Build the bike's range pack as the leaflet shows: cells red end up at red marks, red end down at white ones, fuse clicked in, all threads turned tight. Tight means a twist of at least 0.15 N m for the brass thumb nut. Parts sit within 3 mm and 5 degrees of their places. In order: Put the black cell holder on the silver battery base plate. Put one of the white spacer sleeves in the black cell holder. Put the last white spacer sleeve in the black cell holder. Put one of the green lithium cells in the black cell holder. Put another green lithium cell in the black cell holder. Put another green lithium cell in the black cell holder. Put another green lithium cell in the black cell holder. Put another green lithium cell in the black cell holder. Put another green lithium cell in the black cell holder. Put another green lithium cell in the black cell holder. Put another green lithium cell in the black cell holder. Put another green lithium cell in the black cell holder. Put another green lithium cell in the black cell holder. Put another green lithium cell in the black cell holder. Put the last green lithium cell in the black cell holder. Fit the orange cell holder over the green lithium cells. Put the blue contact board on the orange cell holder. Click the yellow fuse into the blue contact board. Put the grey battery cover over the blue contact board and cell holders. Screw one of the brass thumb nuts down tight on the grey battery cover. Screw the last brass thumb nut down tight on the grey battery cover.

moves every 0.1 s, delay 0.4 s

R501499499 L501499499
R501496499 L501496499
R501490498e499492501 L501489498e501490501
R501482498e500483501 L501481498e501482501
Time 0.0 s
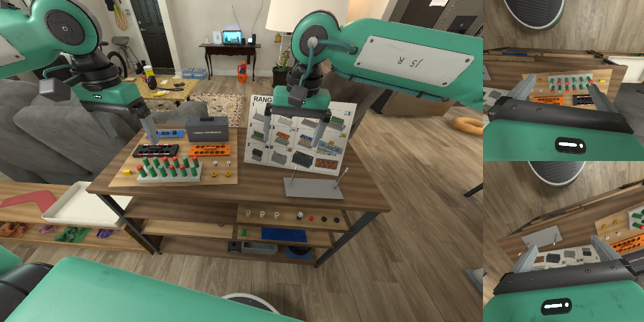C544 R529570335500600501403500522110e611528295 L430565332501600500402501521110e352530286 E512543

R501477498e499479501 L501477498e501477501
R501477498e499480501 L501477498e501478501
R500480499e499481501 L501480499e501480502
R500487499e500486501 L501487499e500485502
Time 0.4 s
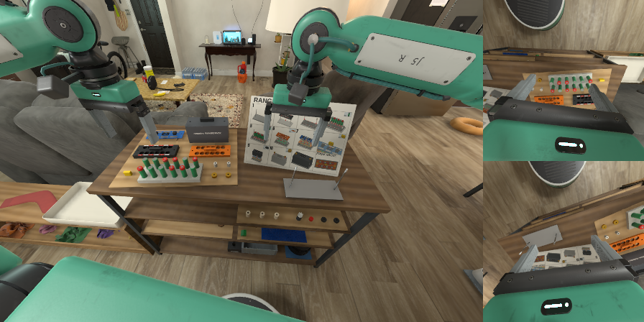C544 R529569335500600500403500522110e611528295 L430564332501600500402501521110e352529286 E512543

hold
hold
hold
hold
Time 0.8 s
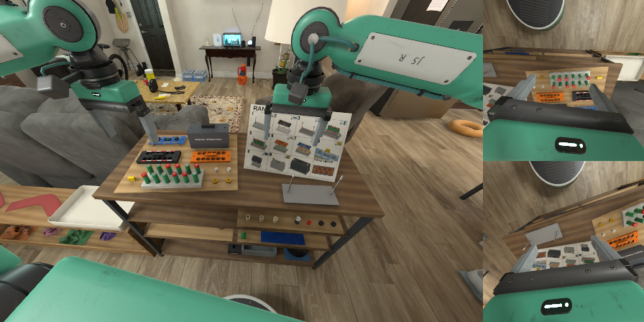C544 R529569335500600501403500522110e611529295 L430565332501600500402501521110e352530286 E512543

hold
B500501500
B501506500
L500499499 B502514500
B503522500
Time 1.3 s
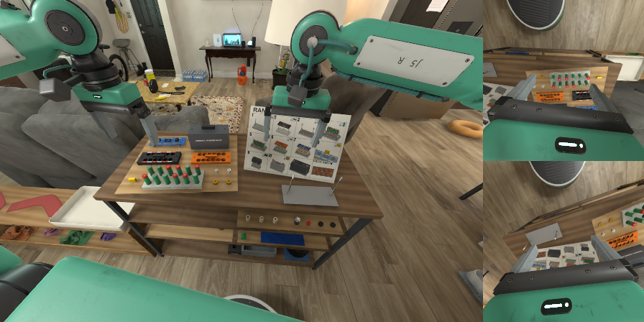C544 R529570335500600500403500522110e611528295 L430565332501600500402501521110e352530286 E512543

B505530500
B506537500
B506543500
B507549500
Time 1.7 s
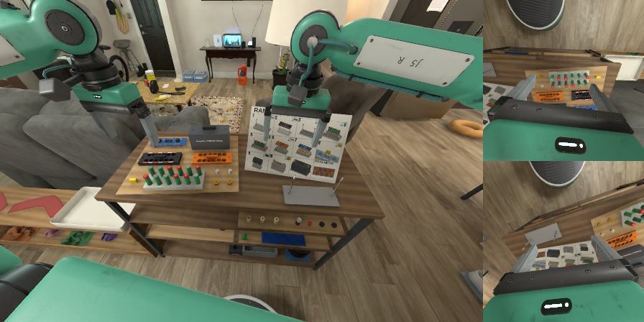C544 R528570335500600501403500522110e610528296 L429565332500600500402500521110e350530286 E512543

B508554500
B509558500
B509562500
B510567500
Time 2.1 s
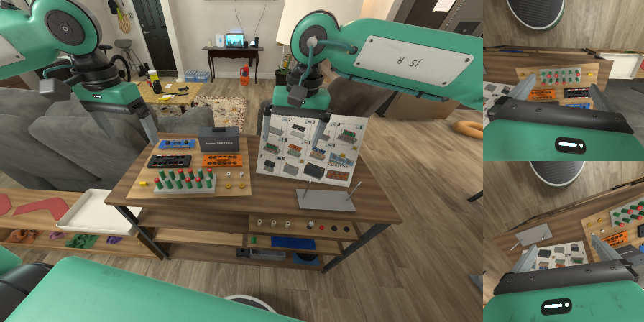C544 R529570335500600500403500522110e611528295 L429565332500600500402500521110e351530286 E512543

B510569500
B510569500
B510569500
B511569500
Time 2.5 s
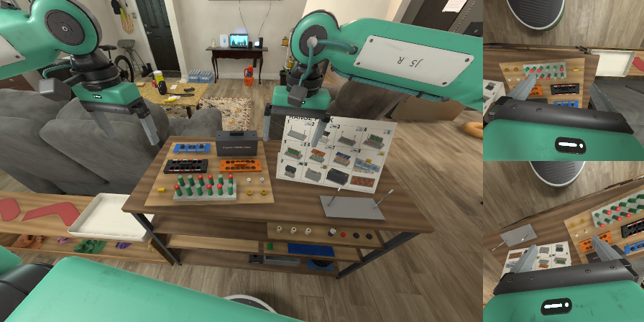C544 R529570335500600500403500522110e611528295 L429565332500600500402500521110e351530286 E512543

B511568500
B510565501
B509561501
R502499498 B508557500
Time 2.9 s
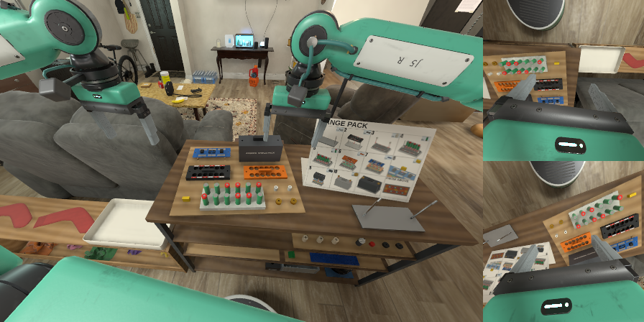C544 R529570335500600500403500522110e612528295 L430565332501600500402501521110e352530286 E512543

B508553500
B507548500
B506541500
B505534500
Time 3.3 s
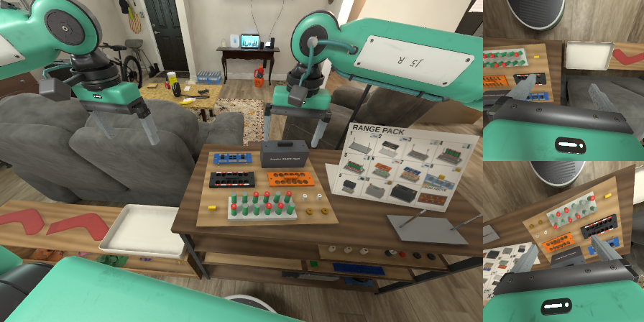C544 R529570335500600500403500522110e612528295 L430565332501600500402501521110e352530285 E512543

B504527500
B503520500
B502512500
hold
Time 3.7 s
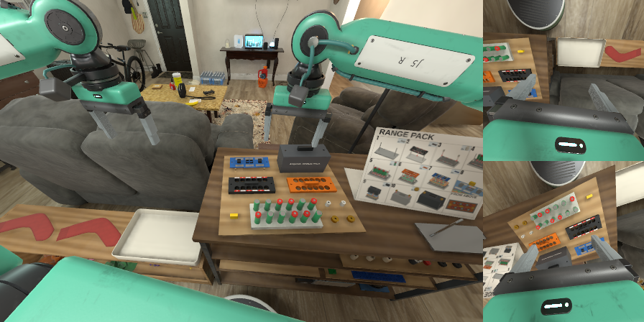C544 R529570335500600500403500522110e612528295 L430565332501600500402501521110e353530286 E512543

hold
hold
hold
hold
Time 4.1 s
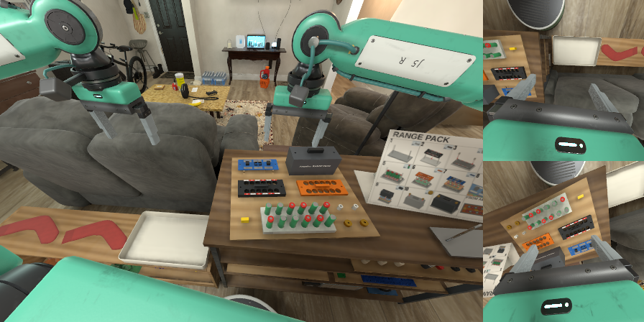C544 R529570335500600500403500522110e613528295 L430565332501600500402501521110e353530286 E512543

E497500
E479501
E449502
E415503
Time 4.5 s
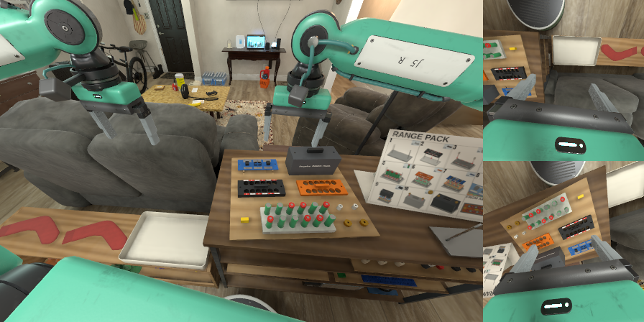C544 R529570335500600500403500522110e611528295 L430565332500600500402500521110e351530286 E512543

E391504
E384504
E396504
E425503
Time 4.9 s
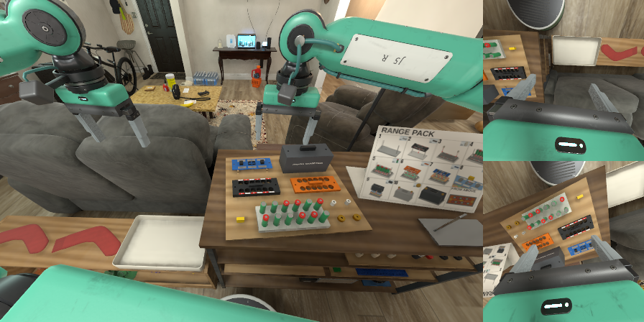C544 R524570337500600500402500518110e608528300 L425565329501600500401501517110e349530279 E510544

hold
hold
hold
hold
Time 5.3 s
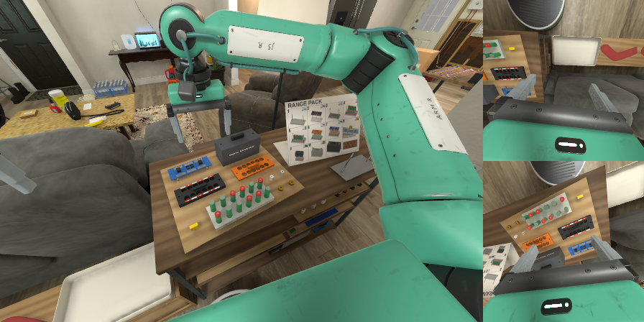C545 R468569336500600500405500468110e559528345 L385565282501600500406501467110e343529202 E481545

hold
hold
hold
R500497501500504500496
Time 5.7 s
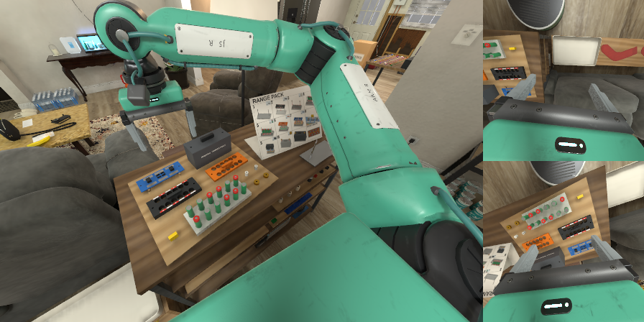C545 R452569331500600500411500455110e541528353 L378565265501600500411501454110e348529180 E473545

R497498502500508500489
R493507503500511500500
R491517505500515500491
R492520505500517500500
R493520504500518501492
R493521504500519501500
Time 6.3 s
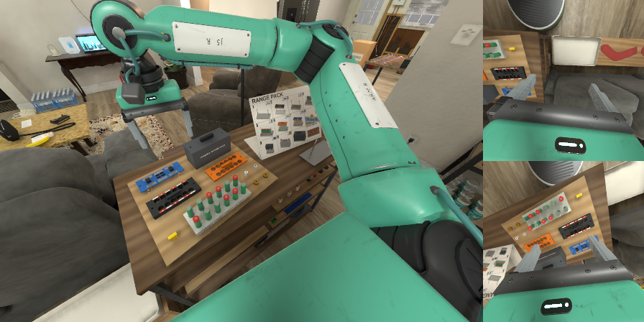C545 R451569332500600500408500460099e540527353 L378565265501600500411501454110e348529180 E472545

R492523504500518500492
R490526505501518500500
R489529506501519500491e489509501
R489531506500519500500e488511501
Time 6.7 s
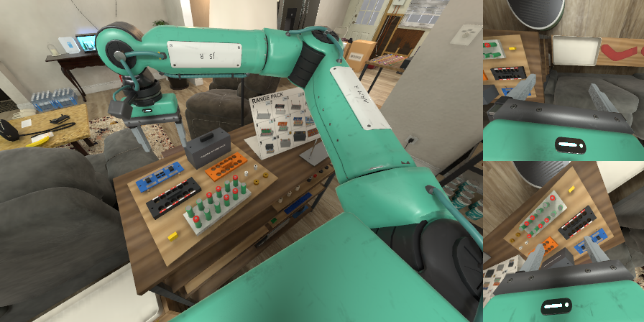C545 R447577334500600500401500484082e538530353 L378565265501600500411501454110e348529180 E472545

R490531506500518500492e488513501
R490530505500518501500e488514501
R490529505500518501492
R491527505500519500500
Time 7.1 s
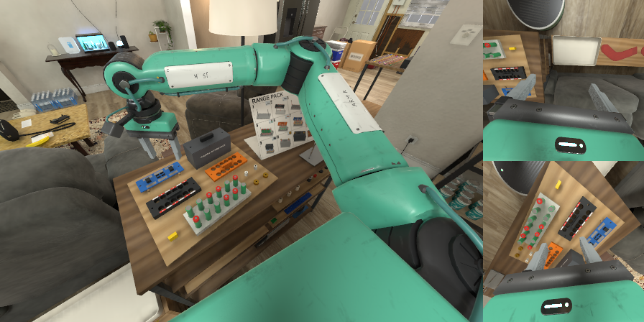C545 R442589336500600500401500513065e533534354 L378565265501600500411501454110e348529180 E472545

R492525504500519500491
R492524504501518501500
R493523504501518501495
R492528504500516500500
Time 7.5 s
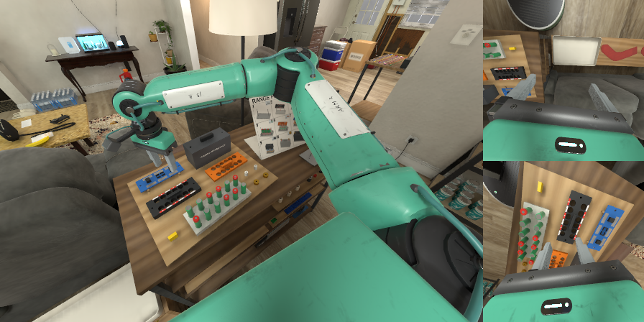C545 R438601339500600500407500537049e528539355 L378565265501600500411501454110e348529180 E472545

R492532504500512500497
R494530503500509501500
R497522502500507501500
R499511500
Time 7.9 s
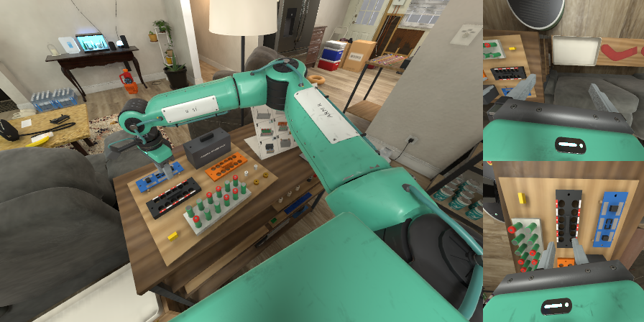C545 R434613341500600500421500562035e524545355 L378565265501600500411501454110e348529180 E472545

R501503500
hold
hold
hold
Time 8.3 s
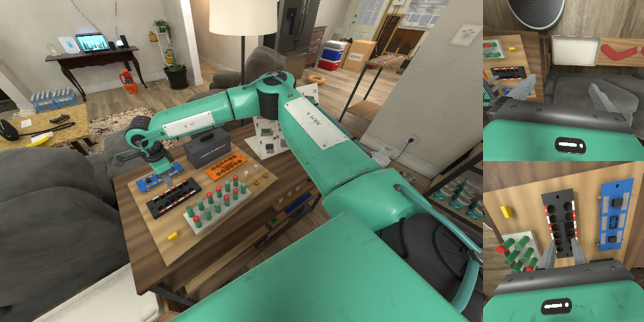C545 R430627343500600500434500575032e520552354 L378565265501600500411501454110e348529180 E472545

hold
R502498499
R503498499
hold
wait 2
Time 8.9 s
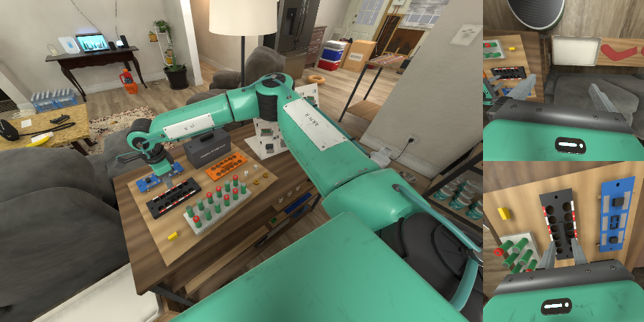C545 R430628343500600500435500576032e520552354 L378565265501600500411501454110e348529180 E472545

R501508499
R502517499
R502523499e495509499
R502524500e494511499
R502522500
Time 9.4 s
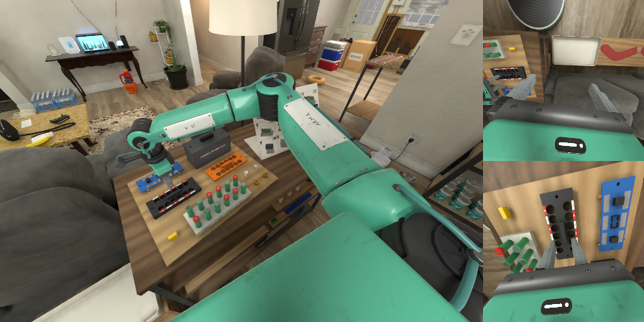C545 R430627343500600500435500576032e520552355 L378565265501600500411501454110e348529180 E472545

R502519499501501501500
R502517499
R502513499
R501507500
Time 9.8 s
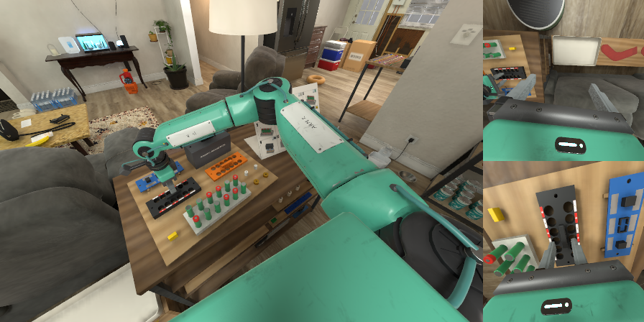C545 R431637343500600500435500576032e519556354 L378564265501600500411501454110e348529180 E472545

hold
R501499499
R502499499500499500468
hold
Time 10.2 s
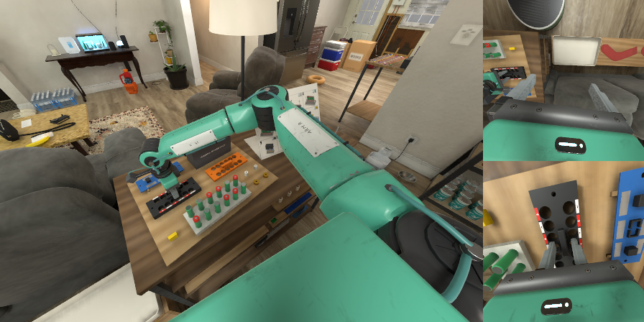C545 R431644343500600501435499576032e518560355 L378565265501600500411501454110e348529180 E472545

R501499500500500500500
hold
R501499499
hold
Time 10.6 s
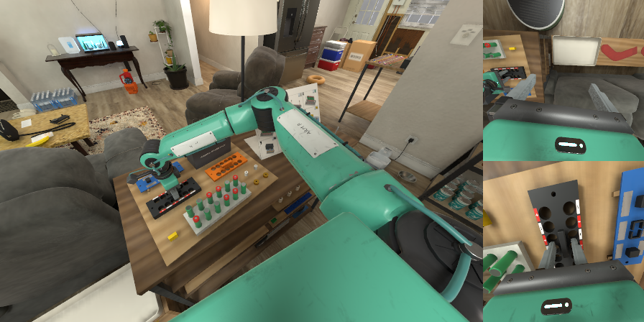C545 R431645343500600501435499576031e518561354 L378565265501600500411501454110e348529180 E472545

hold
R501487500
R503474500
R513468503
R525468507500501500500
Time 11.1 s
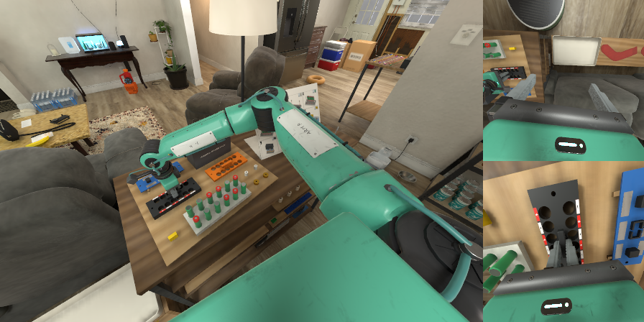C545 R431645343500600501435499576011e518561354 L378565265501600500411501454110e348529180 E472545

R537472511
R546478514
R550483515
R551486515500501499500e548488503
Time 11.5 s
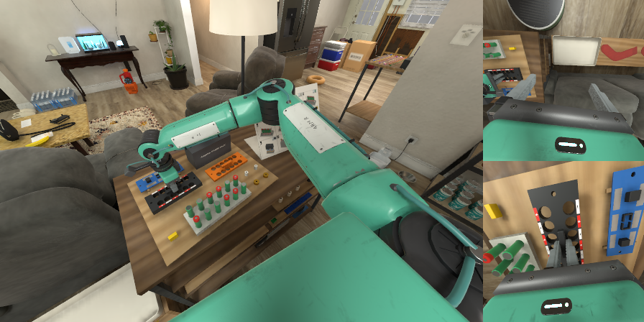C545 R434635344500600501435499576011e522556355 L378565265501600500411501454110e348529180 E472545

R551487515
R551488515500501500500
R552489516
R552489516
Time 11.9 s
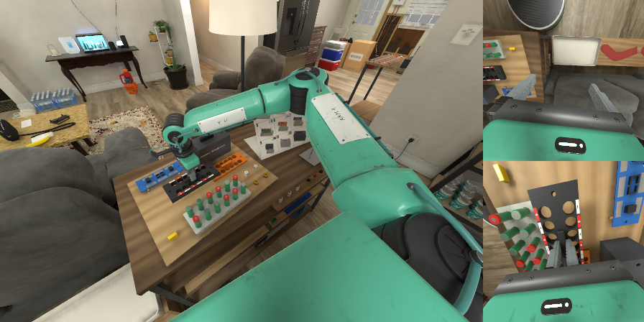C545 R453626350499600501436499576011e541550358 L378564265501600500411501454110e348529180 E472545

R552490515e549498490
R552492515499501499500e549497487
R551492516
R551491515
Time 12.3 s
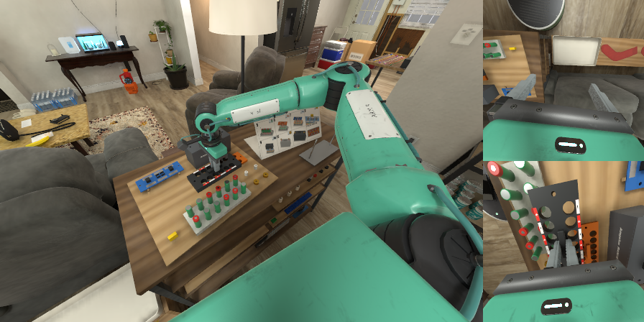C545 R476621356499600501436498577011e564546358 L378564265501600500411501454110e348529180 E472545

R551491515500501500500
R551492515
R552492516e540505477
R550491516e537504476
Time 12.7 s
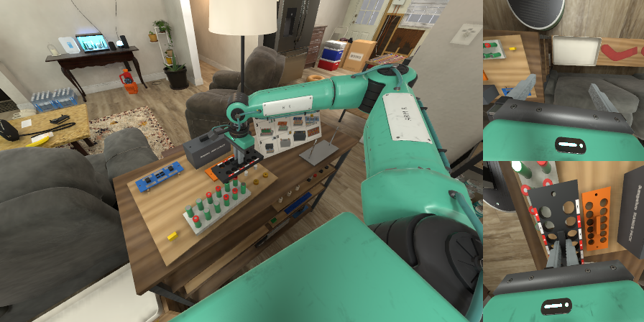C545 R498618363499600500437500578011e586546352 L378564265501600500411501454110e348529180 E472545

R551491515501501499500e534506475
R551492515e533509474
R550491515500501500500e529510475
R550491515e525508476
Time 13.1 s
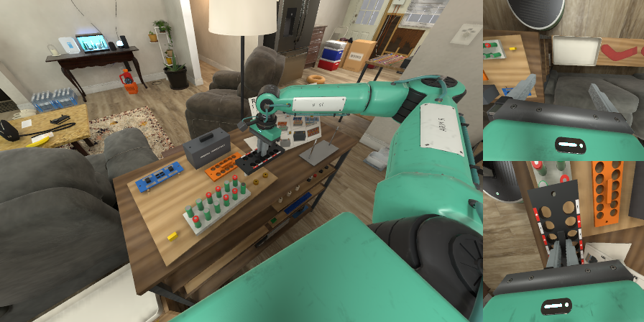C545 R520615370499600500438499578011e606550342 L378565265500600500411501454110e347530180 E472545

R551491515
R551491515
R550491515500501499500
R550491515
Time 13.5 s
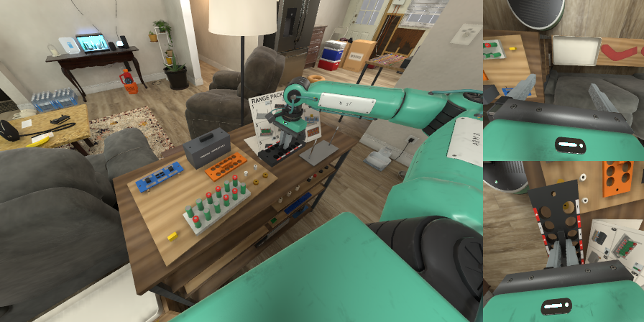C545 R543611377499600500439499579011e621553330 L378565265500600500411501454110e347529180 E472545

R550491516501501500500
R550491515
R550491515
R550491515500501499500
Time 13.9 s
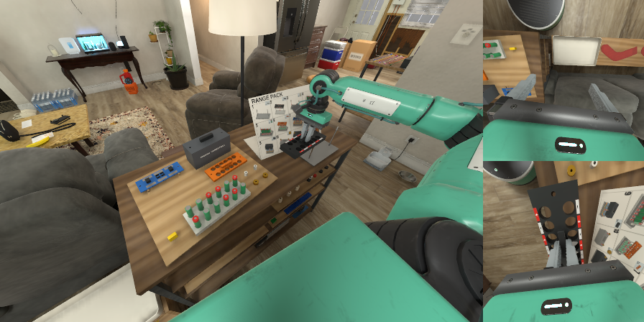C545 R565608384499600500439500580011e630558319 L378565265500600500411501454110e347529180 E472545

R550491516
R550492515
R548497514
R543502513501501499500
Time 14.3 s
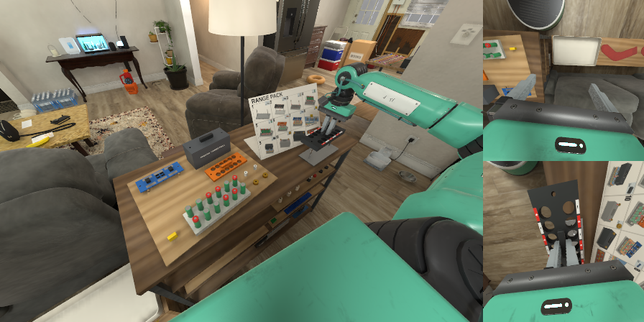C545 R588605390499600500440499580011e635561312 L378565265500600500411501454110e347529180 E472545

R528509508
R514513504
R505509501
hold
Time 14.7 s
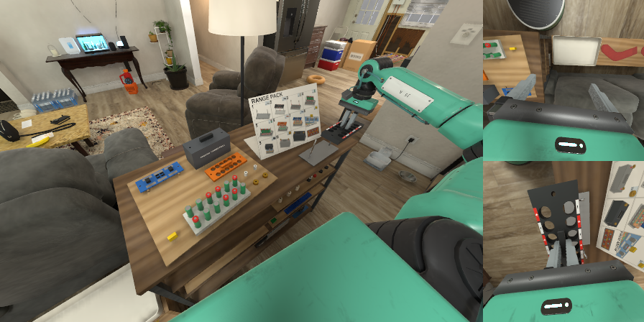C545 R610603397499600500441500581011e637562309 L378565265500600500411500454110e347529180 E472545

hold
hold
hold
hold
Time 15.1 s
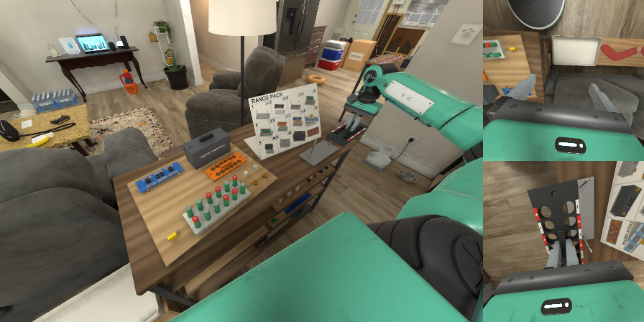C545 R616608399500600500441500581011e637563309 L378565265500600500411500454110e347529180 E472545

R498498499
R497498498
hold
hold
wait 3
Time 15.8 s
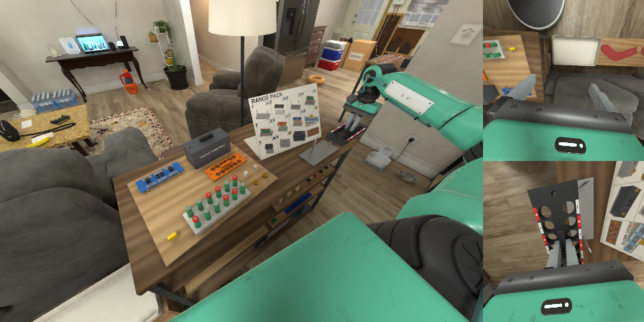C545 R615608399500600500441500581011e637562309 L378565265500600500411500454110e347529180 E472545

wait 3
R493501506
R485503513
R480505517
R479505517e485490520
R480505517500501500500e484489521
R483504515
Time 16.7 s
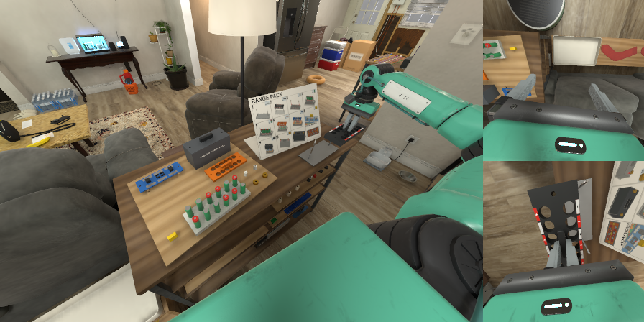C545 R614608400500600501441499581011e636562310 L378565265500600500411500454110e347529180 E472545

R488505510
R493506505
R497503501
hold
